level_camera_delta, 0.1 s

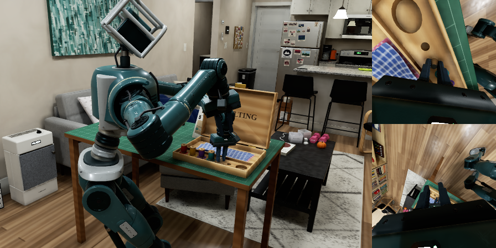R 137 295 911, 26 94 20, -94 30 -19, 22. L 179 552 1273, -4 100 8, -95 -1 -32, 18. Base. Camera 594, 1 29 96, 100 -3 0

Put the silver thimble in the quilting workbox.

R500500500 L501502500500500500510
